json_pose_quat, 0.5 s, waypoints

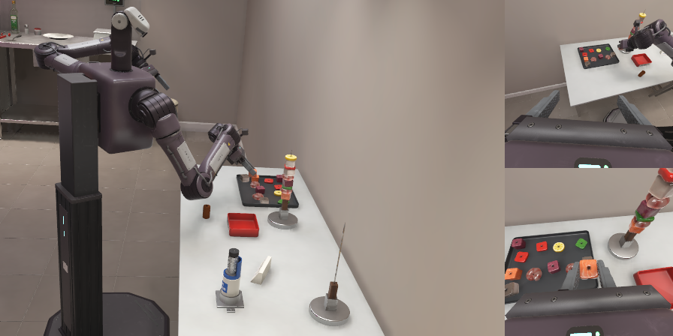R 536 -200 151, 55 -47 -69, -59 -80 8, 32. L 397 310 374, 47 -57 -67, -78 -63 0, 110. Base. Camera -775 -1714 950, 61 70 -37, 78 -62 10
{"right": {"position": [0.536, -0.200, 0.151], "rotation": [0.157, 0.878, -0.273, 0.361], "gripper": 0.032}, "left": {"position": [0.397, 0.310, 0.374], "rotation": [0.173, 0.825, -0.393, 0.368], "gripper": 0.110}, "base": [0.000, 0.000, 0.000]}

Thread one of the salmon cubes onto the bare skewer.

{"right": {"position": [0.479, -0.305, 0.196], "rotation": [0.206, 0.857, -0.311, 0.356], "gripper": 0.030}, "left": {"rotation": [0.173, 0.825, -0.393, 0.367]}}
